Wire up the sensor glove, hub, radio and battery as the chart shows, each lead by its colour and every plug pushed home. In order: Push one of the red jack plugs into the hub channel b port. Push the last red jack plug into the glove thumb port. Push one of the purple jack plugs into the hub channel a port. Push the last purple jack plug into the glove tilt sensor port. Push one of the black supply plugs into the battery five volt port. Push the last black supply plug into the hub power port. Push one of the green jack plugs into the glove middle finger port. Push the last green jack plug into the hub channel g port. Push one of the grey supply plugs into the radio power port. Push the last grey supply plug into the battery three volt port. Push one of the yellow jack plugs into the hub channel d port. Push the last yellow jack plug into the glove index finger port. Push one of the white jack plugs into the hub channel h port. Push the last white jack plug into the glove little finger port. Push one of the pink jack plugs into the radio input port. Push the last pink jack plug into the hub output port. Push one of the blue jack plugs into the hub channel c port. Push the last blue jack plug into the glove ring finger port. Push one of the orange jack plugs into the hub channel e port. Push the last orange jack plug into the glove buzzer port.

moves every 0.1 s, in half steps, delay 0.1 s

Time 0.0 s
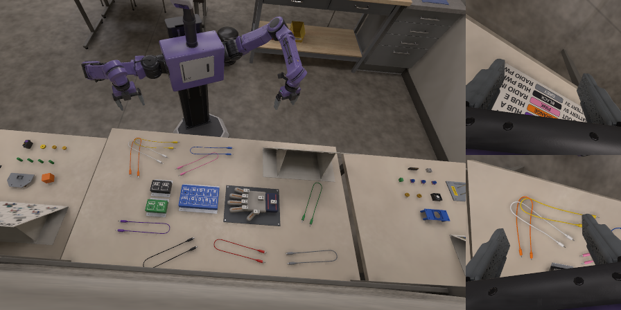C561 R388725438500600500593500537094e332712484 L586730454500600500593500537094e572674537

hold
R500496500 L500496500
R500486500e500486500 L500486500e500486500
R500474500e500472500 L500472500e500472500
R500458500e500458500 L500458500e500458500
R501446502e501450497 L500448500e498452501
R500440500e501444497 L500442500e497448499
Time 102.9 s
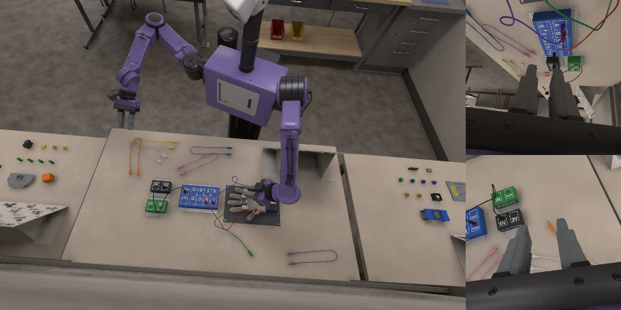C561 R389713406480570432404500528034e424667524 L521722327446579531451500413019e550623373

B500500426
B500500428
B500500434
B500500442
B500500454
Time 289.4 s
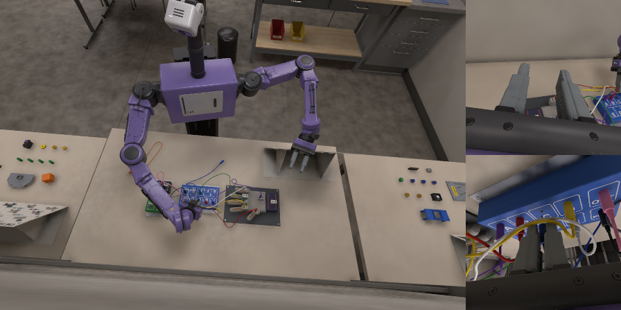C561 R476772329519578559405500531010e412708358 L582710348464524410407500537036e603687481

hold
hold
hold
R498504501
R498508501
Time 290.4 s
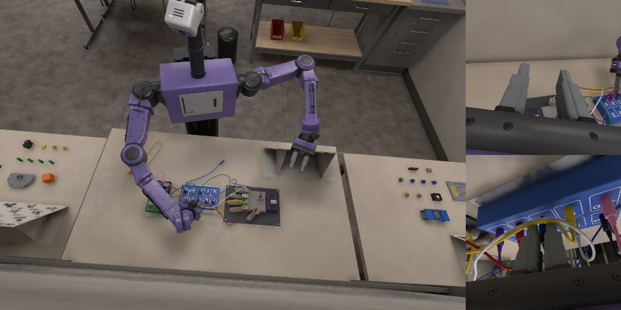C561 R476774329519578559405500531010e412709358 L582710348464524410407500537036e603687481

hold
R500504500500502500500
hold
hold
R500512500
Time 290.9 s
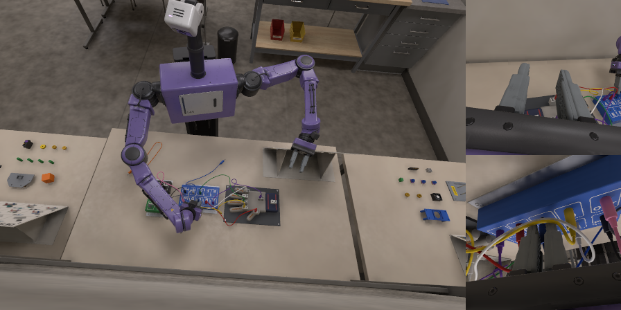C561 R476774329520578559405500531010e412709358 L582710348464524410407500537036e603687481

R500520500
R500526500
R500526500
R500524500
hold
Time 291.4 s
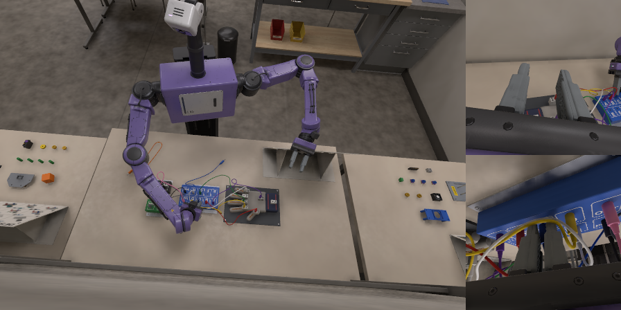C561 R476777329520578559405500532010e414711358 L582710348464524410407500537036e603687481

R500516500
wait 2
R500506500
R500500500
R500498500
hold
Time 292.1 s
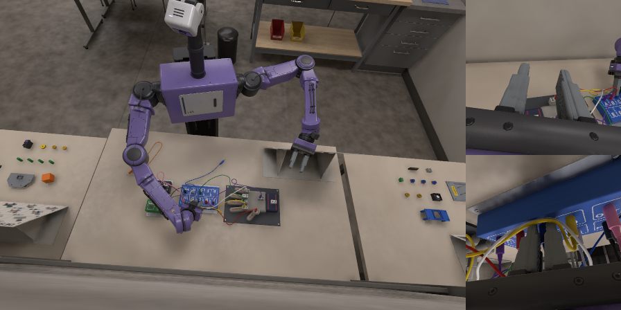C561 R476777329520578559405500532010e413711358 L582711348464524410407500537036e603687481

hold
hold
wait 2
R500500500500500500510
R500500500500500500509
hold
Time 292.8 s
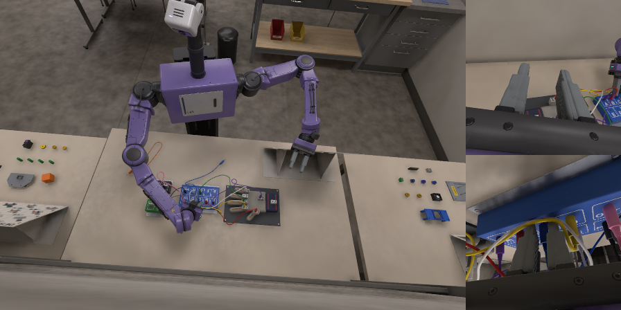C561 R476777329519579559405500531019e413710358 L582710348464524410407500537036e603687481

hold
hold
hold
hold
hold
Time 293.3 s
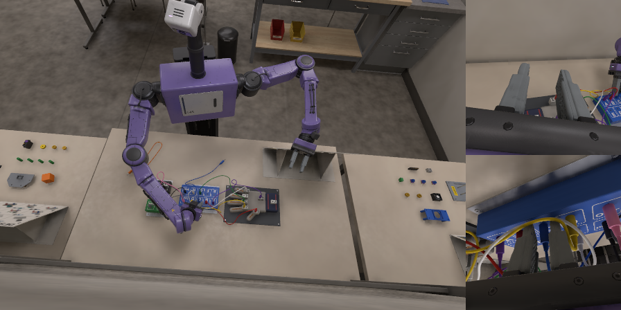C561 R476777329519579559405500532019e413710358 L582710348464524410407500537036e603687481

hold
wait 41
R499500498
R498494495
R497484488
R493466479
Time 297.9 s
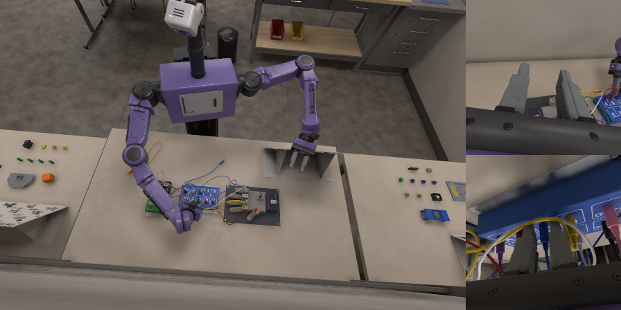C561 R475776328519579559405500532019e413710358 L582710348464524410407500537036e603687481

R490448467
R486430460500496496500
R486416460499492492504
R490400469496482482500
R496388482493472475506
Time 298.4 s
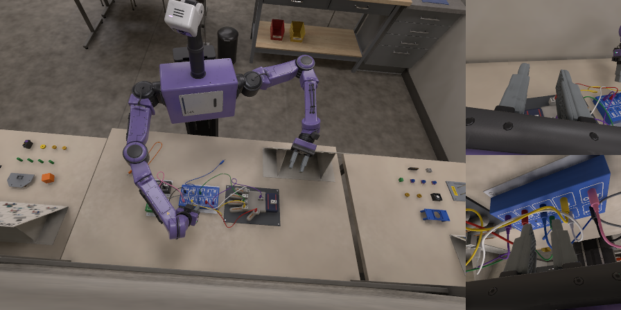C561 R473759320521578559404505527023e416701357 L582711348464524410407500537036e603687481

R501376497490460463500
R507368510486452454505
R512372527485446447500
R518386545483444444500
R529416570483442442500e442494507
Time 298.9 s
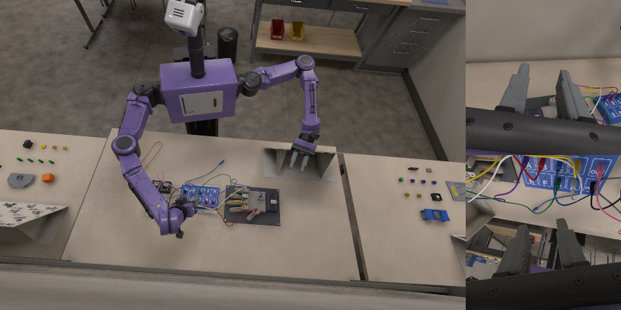C561 R475731323526576559409541488034e409689357 L582710348464524410407500537036e603687481

R540444594480442441500e434516510
R548474616478444442500
R552490630478444442500
R555500636477444440500
R556508633475446441500
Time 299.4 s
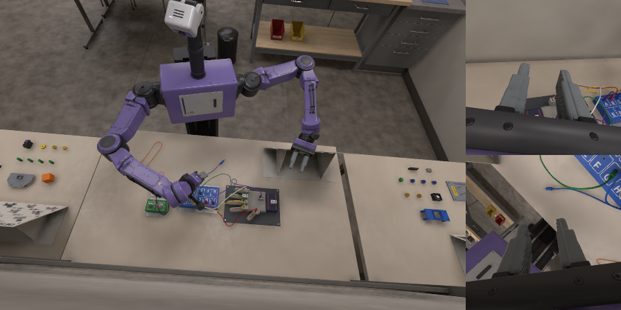C561 R485724349534573559452567444034e396695359 L582710348464524410407500537036e603687481

R552526624475446441500
R547546613473448440500
R543572599473448440500
R538594588471448441500
R534612579469450442500e495582522
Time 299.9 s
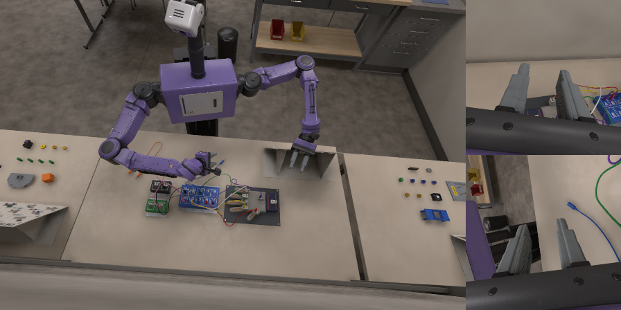C561 R496736374541569559513560421034e392708361 L582710348464524410407500537036e603687481

R531622574467450441500
R529628568467452441500
R527628565465452441500
R525620555466456445500
R520608544470462452500
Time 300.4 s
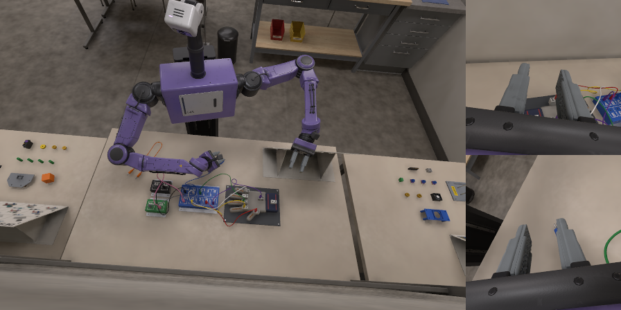C561 R502763389549564559564520426034e392725367 L582710348464524410407500537036e603687481

R513582529477474464500
R506554519486484478500
R503528507492492488500
hold
hold
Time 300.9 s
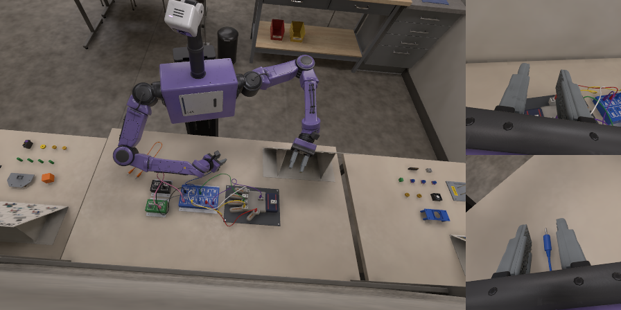C561 R504775393552561559575500434034e393731371 L582710348464524410407500537036e603687481

hold
R499526503499504503490
R497550503499506503500
R497562503
R498552501
R500534500
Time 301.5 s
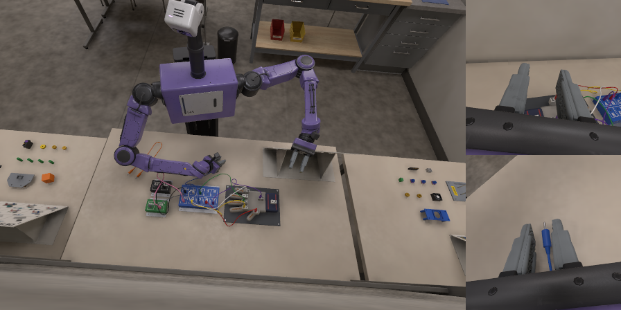C561 R504785394553562558574500432024e393734372 L582710348464524410407500537036e603687481

R500516500
hold
hold
R500502500500500500476
hold
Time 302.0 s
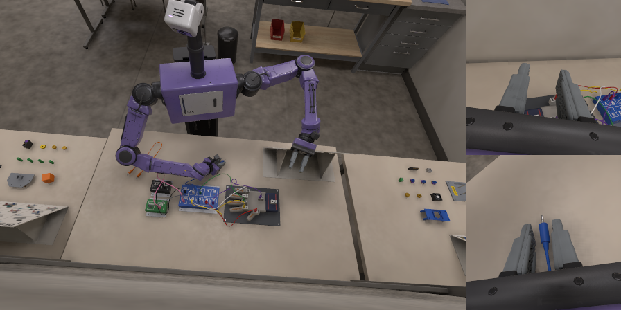C561 R504786393553562558574500432016e394735373 L582710348464524410407500537036e603687481

hold
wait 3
R501492502
R500480500
R501456493495498498500e493488494
R503438481489496494500
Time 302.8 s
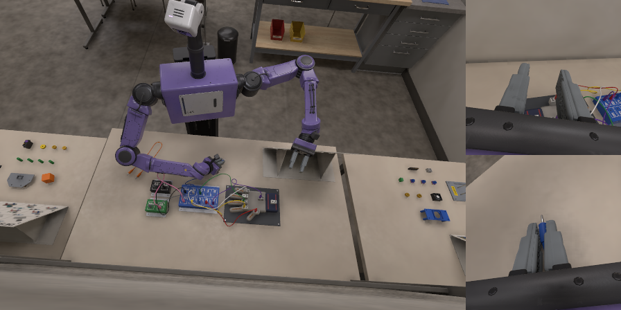C561 R504783393553562557574499432010e393734372 L582711348464524410407500537036e603687481

R508422464476490487500
R510412445463484482500
R515408427451478478500
R517408416444474477500
R519408410439470477500
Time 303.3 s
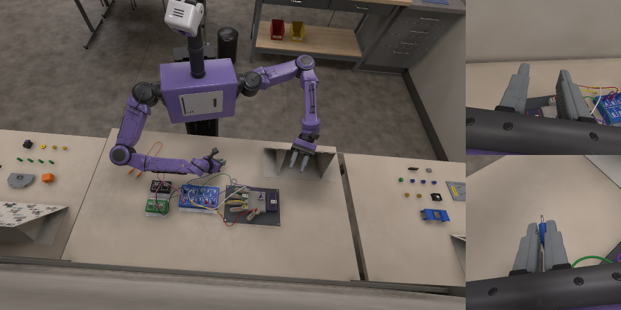C561 R507764380556570544580470447010e393723366 L582710348464524410407500537036e603687481

R518408409437470478500
R518406409436468480500
R517408407436468485500
R521414405435466488500
R527424404436466489500
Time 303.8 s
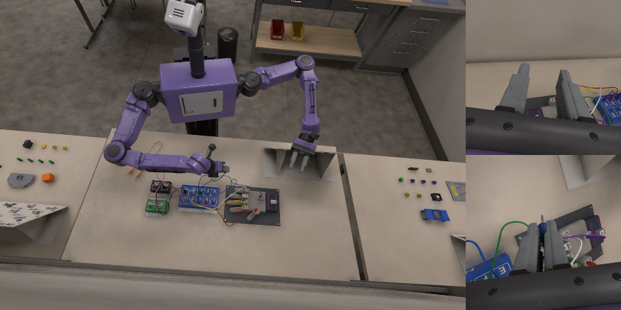C561 R511743359558579521581442492010e396707360 L582710348464524410407500537036e603687481

R538440408436464494500e541448484
R548458417436466498500e551458486
R560480438435466501500
R566500461435464503500
R564524486435464507500
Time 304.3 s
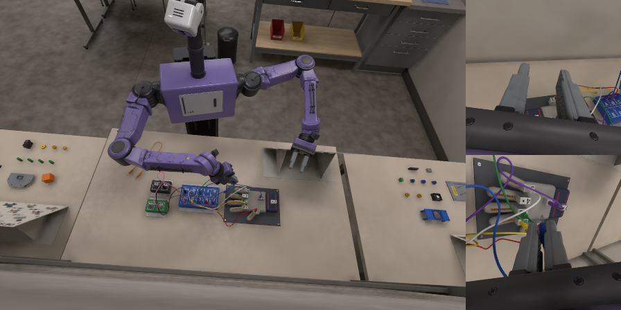C561 R522734342557582496575450544010e408697357 L582711348464524410407500537036e603687481

R558544502437464511500
R544570504438466513500
R531588501443468515500
R515602495452472515500e534520502
R507604492462478513500e528530503
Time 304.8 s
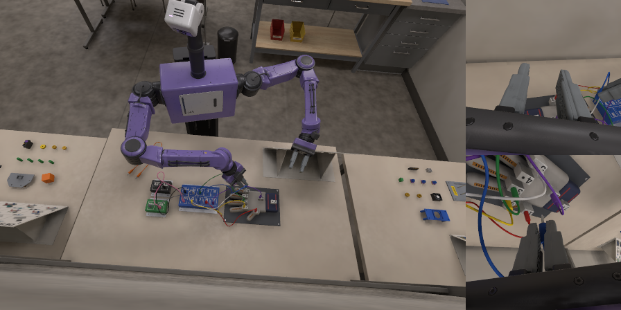C561 R532752341552580471560490580010e420695357 L582711348464524410407500537036e603687481

R501594493474484510500e517536503
R501578497485490505500
R499556503
R501536502
R501518502500500500500
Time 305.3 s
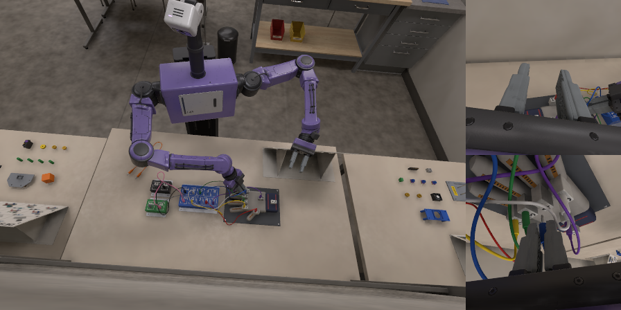C561 R532765340552579467555499584010e423701357 L582710348464524410407500537036e603687481

hold
hold
hold
hold
hold
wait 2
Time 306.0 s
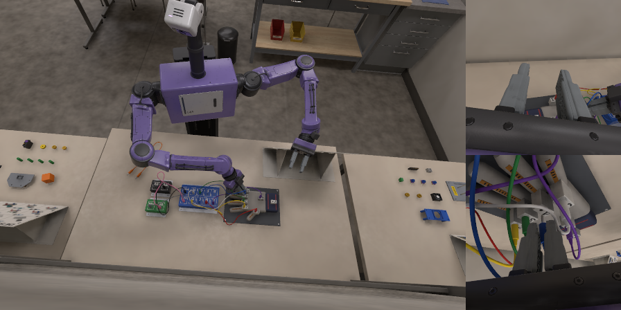C561 R532766340552579467555499584010e423702357 L582710348464524410407500537036e603687481

hold
R502506499
R502510499
R502514499
R500512500
R500512500
R500510500
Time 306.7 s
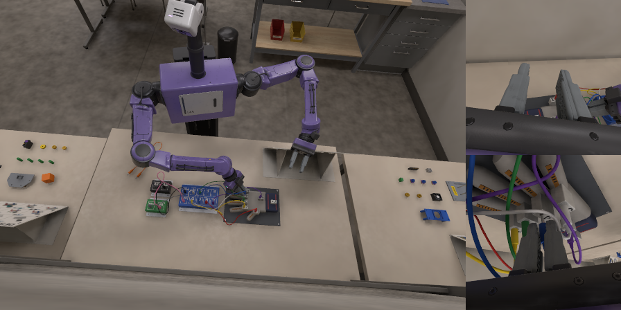C561 R533768340552579467555499584010e423703358 L582710348464524410407500537036e603687481

hold
hold
hold
R501514502
R501522502
R501528502
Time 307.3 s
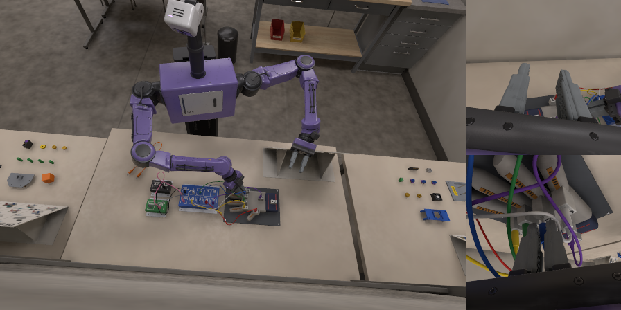C561 R532769340552579466555500583010e423704358 L582710348464524410407500537036e603687481

R501528502
hold
hold
hold
hold
